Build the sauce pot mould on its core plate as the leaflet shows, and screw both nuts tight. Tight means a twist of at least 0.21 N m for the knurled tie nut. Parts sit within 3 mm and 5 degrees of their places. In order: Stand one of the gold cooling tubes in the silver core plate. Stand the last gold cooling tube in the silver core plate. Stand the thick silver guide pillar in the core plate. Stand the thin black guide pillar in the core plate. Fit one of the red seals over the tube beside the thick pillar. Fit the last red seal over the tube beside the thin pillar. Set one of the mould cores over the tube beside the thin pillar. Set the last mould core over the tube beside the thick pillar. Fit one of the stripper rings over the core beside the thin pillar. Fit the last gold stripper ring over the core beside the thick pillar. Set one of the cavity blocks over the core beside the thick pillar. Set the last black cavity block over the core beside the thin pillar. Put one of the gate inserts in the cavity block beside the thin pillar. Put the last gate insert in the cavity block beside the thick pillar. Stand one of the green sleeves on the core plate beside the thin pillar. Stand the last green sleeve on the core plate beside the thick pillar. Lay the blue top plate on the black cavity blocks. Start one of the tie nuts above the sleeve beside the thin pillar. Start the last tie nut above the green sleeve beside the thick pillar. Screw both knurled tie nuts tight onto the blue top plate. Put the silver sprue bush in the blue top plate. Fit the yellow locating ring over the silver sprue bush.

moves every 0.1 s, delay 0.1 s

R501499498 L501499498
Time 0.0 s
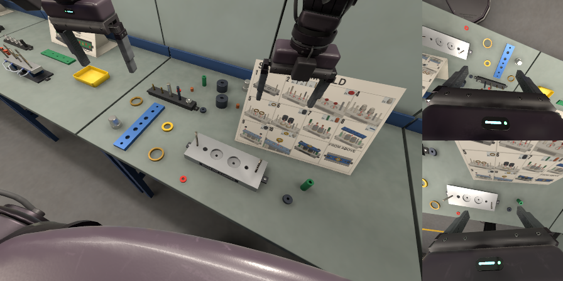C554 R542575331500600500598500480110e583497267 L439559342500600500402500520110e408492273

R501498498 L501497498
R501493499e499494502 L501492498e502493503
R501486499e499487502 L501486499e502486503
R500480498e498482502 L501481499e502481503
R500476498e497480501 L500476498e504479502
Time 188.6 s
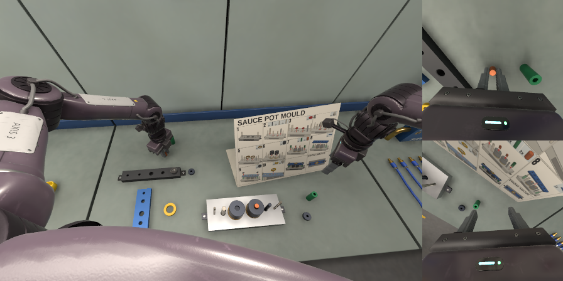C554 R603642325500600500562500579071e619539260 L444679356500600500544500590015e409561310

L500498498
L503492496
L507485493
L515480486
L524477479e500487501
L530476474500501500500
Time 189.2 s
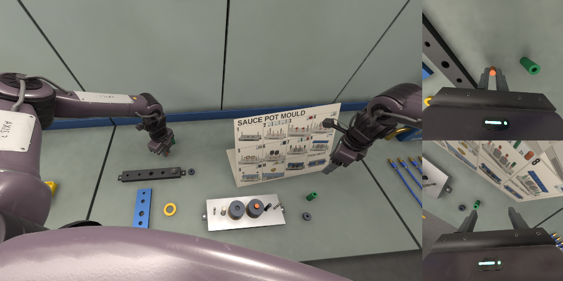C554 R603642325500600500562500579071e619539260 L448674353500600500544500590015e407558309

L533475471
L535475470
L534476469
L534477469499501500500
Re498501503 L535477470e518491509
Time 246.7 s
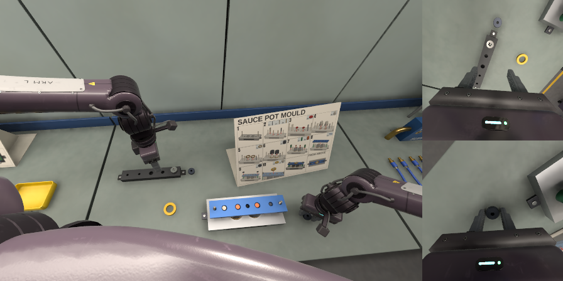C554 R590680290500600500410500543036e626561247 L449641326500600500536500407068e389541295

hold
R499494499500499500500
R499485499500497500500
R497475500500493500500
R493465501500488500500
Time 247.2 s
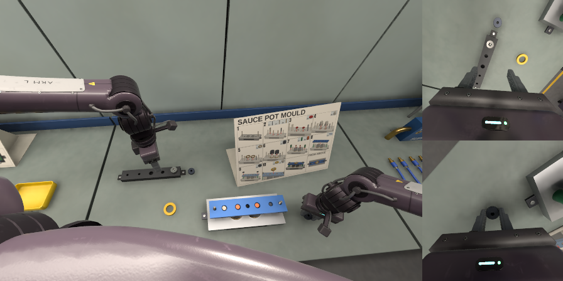C554 R589677290500600500409500541028e626560246 L449641326500600500536500407068e389541295

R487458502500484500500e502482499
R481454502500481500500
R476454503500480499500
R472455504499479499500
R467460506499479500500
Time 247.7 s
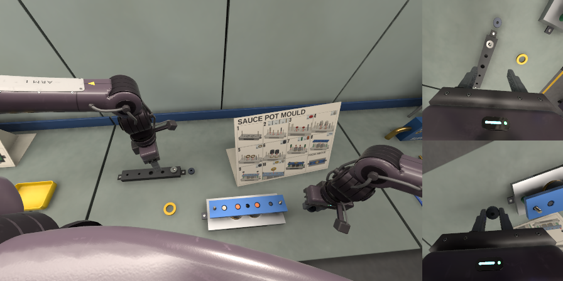C554 R581654291500600501401500511028e627551244 L449641326500600500536500407068e389541295

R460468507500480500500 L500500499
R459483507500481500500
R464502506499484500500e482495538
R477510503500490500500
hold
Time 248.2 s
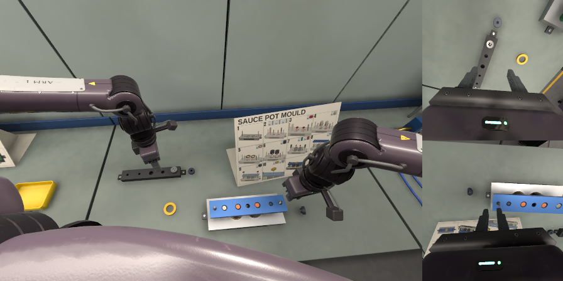C554 R562642295500600500403500475018e620545261 L449641326500600500536500407068e390541295

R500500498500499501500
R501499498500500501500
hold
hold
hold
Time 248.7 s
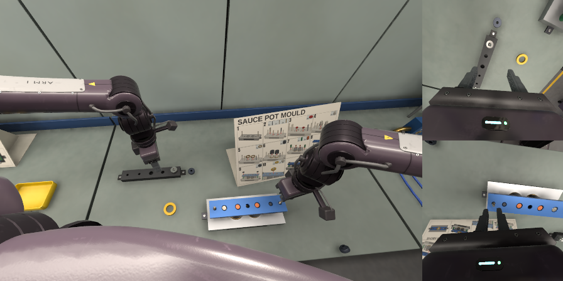C554 R559644295500600500404500471018e618546263 L449641326500600500536500407068e389541295

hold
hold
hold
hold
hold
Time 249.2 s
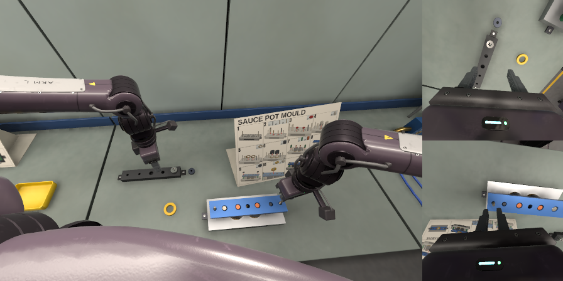C554 R559644295500600500404500471018e619546263 L449641326500600500536500407068e390541295

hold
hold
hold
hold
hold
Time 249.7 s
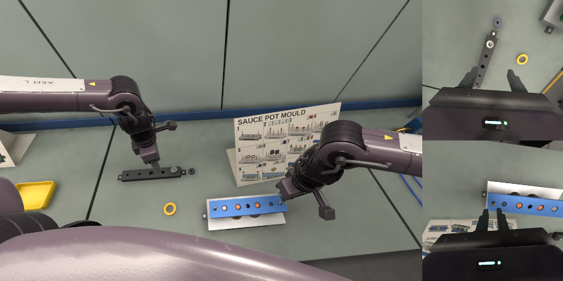C554 R559644295500600500404500471018e619546263 L449641326500600500536500407068e390541295

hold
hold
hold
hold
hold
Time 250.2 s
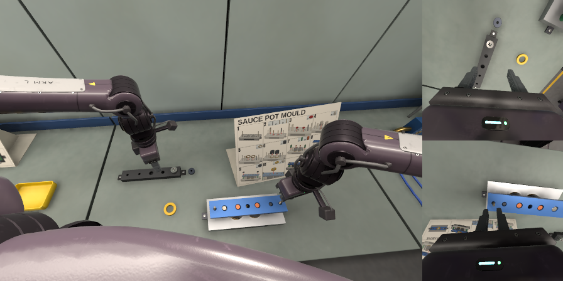C554 R559644295500600500404500471018e619546263 L449641326500600500536500407068e390541295

R508501495500502500534
R518502491500505500500
R528504486500508500500
R536505482500511500500
R542507480500513500500
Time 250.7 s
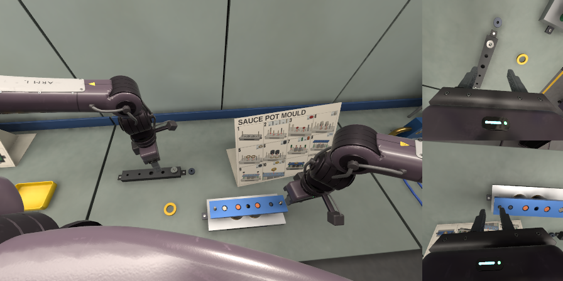C554 R566645292500600500402500478039e623547255 L449642326500600500536500407068e390541295

R546507479500513500500
R547507479500514500500
R547508479500514500500
R547508480500514499500
R546507480500514499500
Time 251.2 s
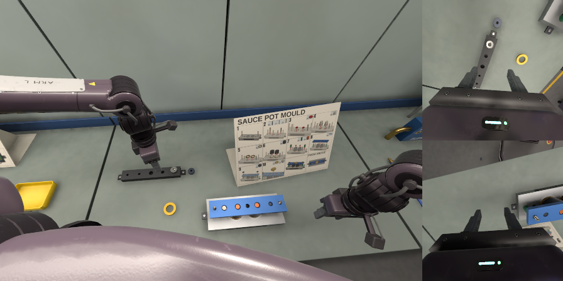C554 R592649282499600500400499504052e630552226 L449641326500600500536500407068e389541295

R546507480500514500500
R547508480500514500500
R547508480500514499500
R546507480500514499500e493505478
R546507480500514499500e494506482
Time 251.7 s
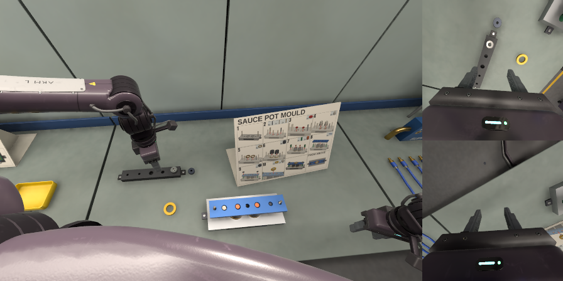C554 R618654271500600500405500531052e628554205 L449641326500600500536500407068e389541296

R546507479500514500500e495504486
R546507478500514500500e497502492
R546507479500514499500e498501495
R545506478500514499500
R545506478500514500500
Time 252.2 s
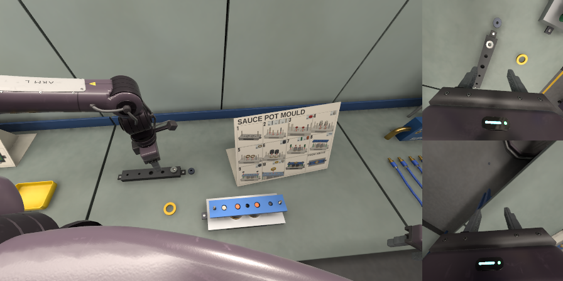C554 R645658260500600500417500556052e625556197 L449641326500600500536500407068e389541296

R545505477500514500500
R544505477500514499500
R538504480500512499500
R531502484500510499500
R522501489500507499500
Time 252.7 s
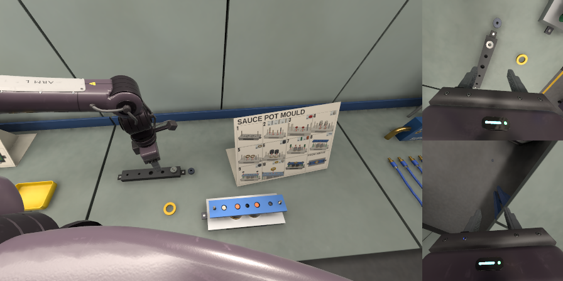C554 R668662250499600500433500574052e626555201 L449641327500600500536500407068e389541296

R514501492500504499500
R507500495500503499500
R502499497
hold
R500499499500500500500
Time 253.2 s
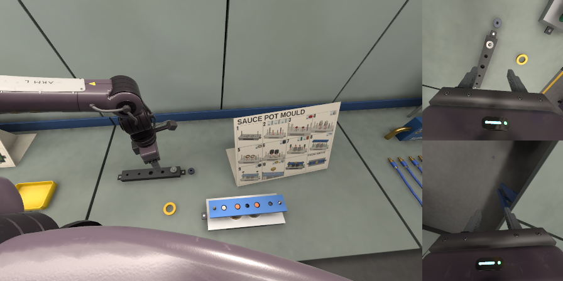C554 R677663245500600500441500581052e627555204 L449641327500600500536500407068e389541296

hold
hold
hold
hold
R497498499
hold
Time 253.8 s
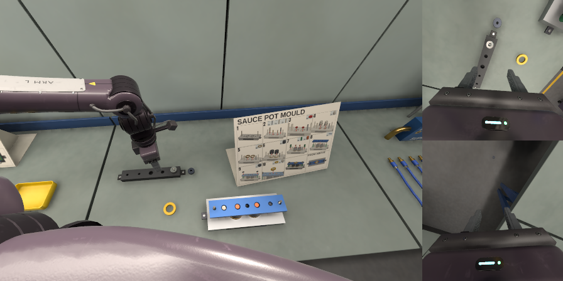C554 R678663245500600500441500581052e628555205 L449641327500600500536500407068e389541296

hold
hold
B498499500
B494496500
B487492500
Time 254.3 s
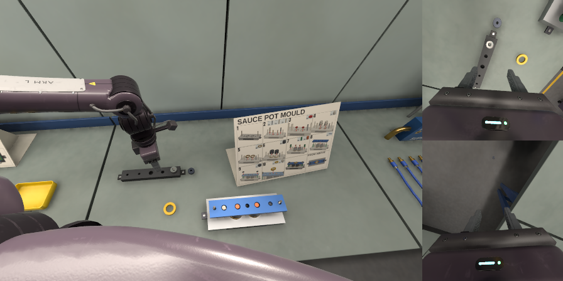C554 R677663245500600500441500581052e628555204 L449641326500600500536500407068e389541295

B479488500
B472483499
B467479499
B461476499
B456474499
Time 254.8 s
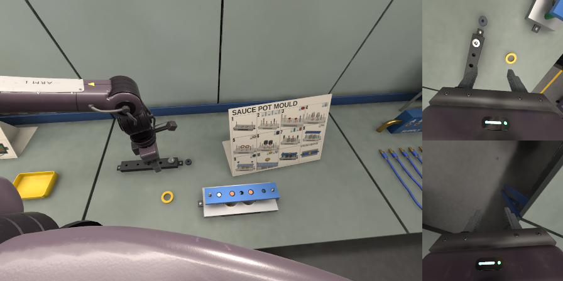C554 R678662244500600500441500581052e628555203 L449641326500600500536500407068e389541295

B452471499
B448469500
B445467500
B443466499
B442464499
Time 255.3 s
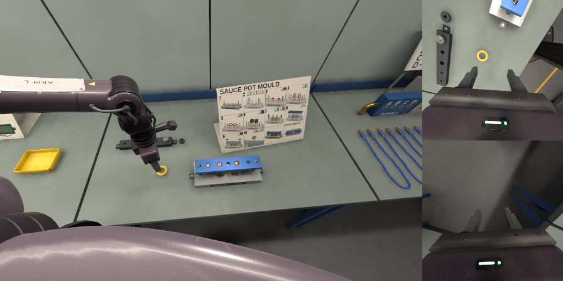C554 R677663245500600500441500581052e628555204 L449641326500600500536500407068e389541295

B441464499
R499499500 B442465499
B443466499
B445466499
B448468499
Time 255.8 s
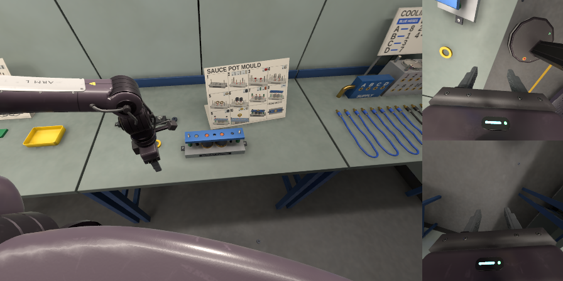C554 R677663245500600500441500581052e627555205 L449641327500600500536500407068e389541296

B451471499
B455473499
B461476499
B467480500
B472483500
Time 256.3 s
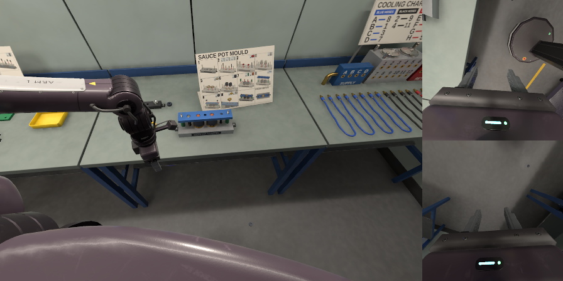C554 R677663246500600500441500581052e627555206 L448641327500600500536500407068e389541297

B479487500
B486492500
B492496500
hold
hold
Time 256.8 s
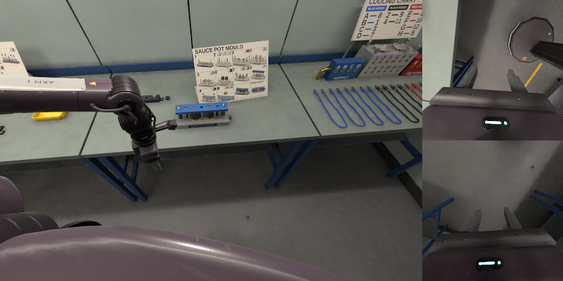C554 R677663246500600500441500581052e627555206 L448641327500600500536500407068e389541297

hold
hold
hold
hold
hold
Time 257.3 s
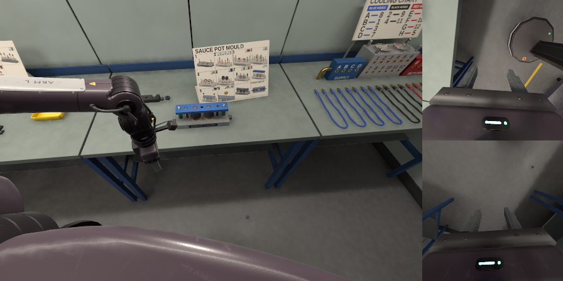C554 R677663245500600500441500581052e628555204 L449641326500600500536500407068e389541295

hold
hold
R499499499
R499502499 L499502499
R499505499e501507502 L499506498e501506501
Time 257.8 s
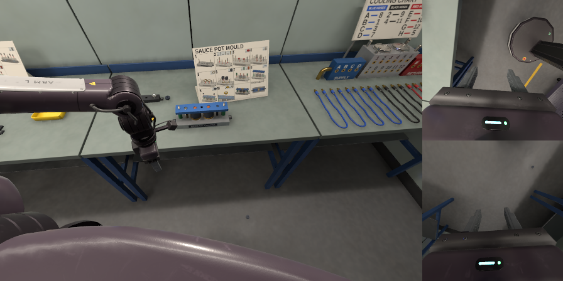C554 R677663245500600500441500581052e628555204 L449641327500600500536500407068e389541295

R499508499e500512501 L499510499e501511501
R499511498e500514501 L499512499e501514501
R499514499e501515502 L499514499e501515501
R498517500e501518502 L498518500e501518501
R498520500e501520503 L499521500e501520502
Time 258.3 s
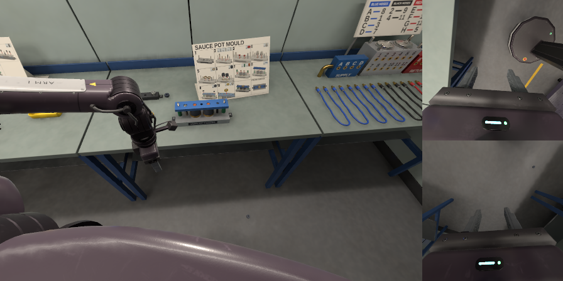C554 R677663245500600500441500581052e627555205 L449642326500600500536500407068e389541296

R499522499e501519505 L499523499e502520503
R500519500e501516505 L499520499e502517502
R499517499e501516503 L499517499e501517501
R498518499e501518502 L499518499e501519501
R499518500e500520502 L498519499e501520501
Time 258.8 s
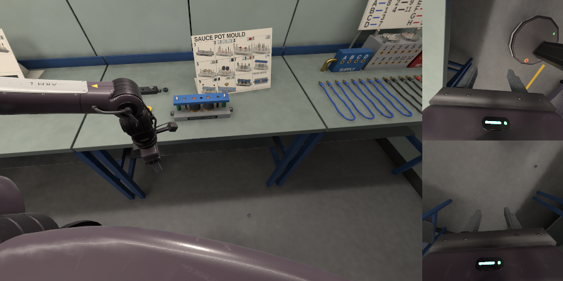C554 R677665245500600500441500581052e628555205 L449643327500600500536500407068e389542296

R499518500e500520501 L499519499e501519501
R499519500e500521502 L499521499e501521501
R498520499e500522502 L499522499e501522501
R499520500e500521502 L499521499e501521501
R499520499e501521502 L499520499e501521501
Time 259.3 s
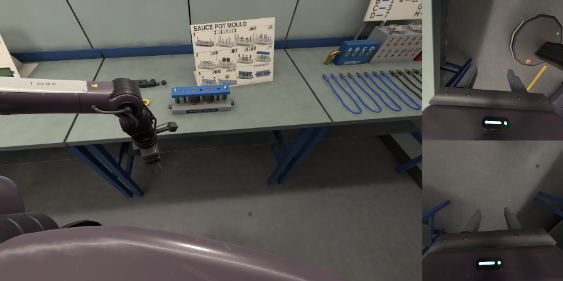C554 R677664245500600500441500581052e628555205 L449643326500600500536500407068e390542296

R499520499e500522502 L499521499e501521501
R499521499e500522502 L499522500e501521501
R499521499e501522502 L499522500e501522501
R499520500e500522501 L499520499e501522501
R499519500e500522501 L498521499e501522501
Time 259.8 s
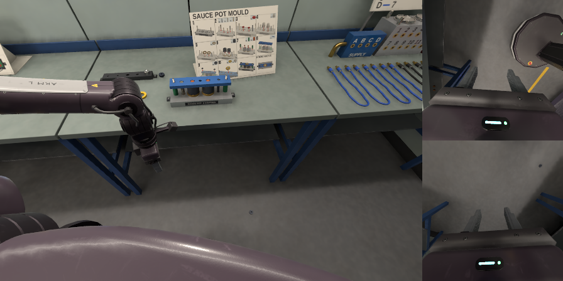C554 R677664245500600500441500581052e628554206 L449643327500600500536500407068e390541296

R499519499e500521501 L499520499e501521501
R499520499e501521502 L499521499e501521501
R499522499e501522503 L499522499e501521501
R499522499e501522503 L499523500e501522502
R499518500e500520501 L499519500e501520501
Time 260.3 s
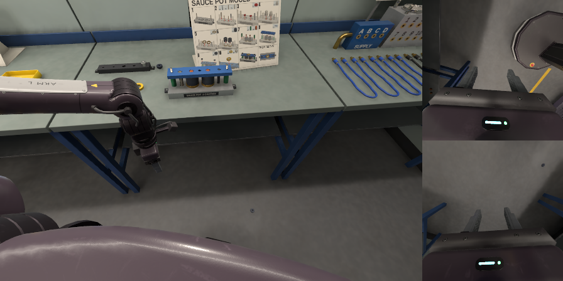C554 R677664245500600500441500581052e628554206 L449643326500600500536500407068e390541296

R499518500e500519501 L499519499e501519501
R499520498e501521502 L499521499e501521501
R499521500e501522502 L499522499e501522501
R499520500e500522502 L499521499e501522501
R499518500e500521501 L499519499e501520501
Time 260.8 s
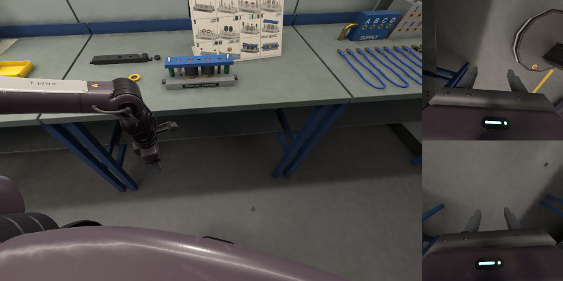C554 R677664245500600500441500581052e628554206 L449643327500600500536500407068e390541296

R499518499e500520501 L499519499e501519501
R499519498e501519502 L499520500e501520501
R499519499e501519502 L499520500e501520501
R499520500e501521502 L499520499e501520501
R499520500e500522502 L499521499e501521501
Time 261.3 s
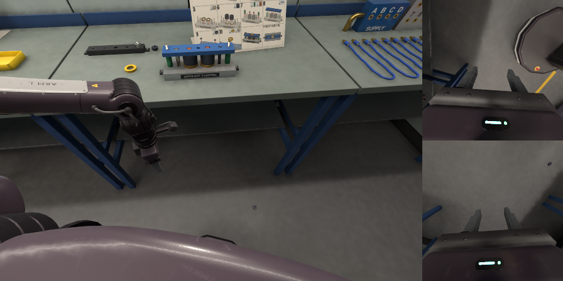C554 R677664245500600500441500581052e628554206 L449643327500600500536500407068e390542296

R500519500e500521502 L499520499e501521501
R500518499e500520501 L499519500e501520501
R499518499e500520501 L499519500e501520501
R498519499e500519502 L499520499e501520501
R499517500e501518502 L499518499e501518501
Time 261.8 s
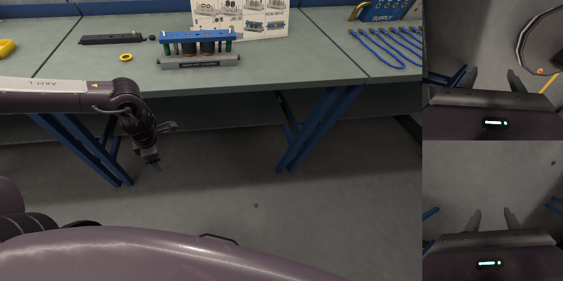C554 R677664245500600500441500581052e628555206 L449643327500600500536500407068e390542296

R499516500e500518501 L500517500e501518501
R499515499e500519500 L500516499e501518501
R499513499e500518499 L499514499e500516500
R500509500e500515499 L499510500e500513499
R500506499e500510500 L499507500e500509500
